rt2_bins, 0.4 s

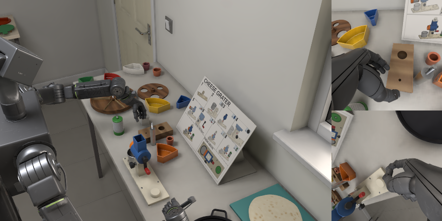R 469 -209 120, -1 100 -1, 34 -1 -94, 0, tips 27 66 80, 24 92 102, 5 33 54, -8 32 49, -18 31 46. L 566 289 120, -2 -51 -86, -79 -52 32, 44, tips 12 -11 104, 17 -67 105, 4 -68 105, -11 -68 102, -23 -70 92. Base. Camera 103 -1000 1151, 34 73 -59, 90 -43 -2

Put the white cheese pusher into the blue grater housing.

0 128 128 128 128 128 128 255 128 128 128 128 128 128 128 128 128 128 128 128 128 128 128 146 159 123 181 112 116 115 128 128 128 128 128 128 128 128 128 128 128 128 128 128 128 128 128 128
